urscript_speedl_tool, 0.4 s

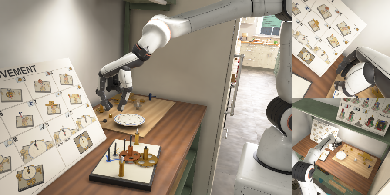R -92 278 809, 1 100 0, -97 1 25, 21, tips 21 45 177, 34 87 178, 9 88 178, -14 57 94, -30 55 84. Camera 390, 2 29 96, 100 -7 0

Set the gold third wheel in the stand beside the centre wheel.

speedl(in_tool([-0.219, 0.155, 0.031, 0.00, 0.02, 0.12]), a=5)
rq_move(215)
set_thumb([0.000, 0.000, 0.000])
set_index([0.000, 0.000, 0.000])
set_middle([0.000, 0.000, 0.000])
set_ring([0.000, 0.000, 0.000])
set_little([0.000, 0.000, 0.000])
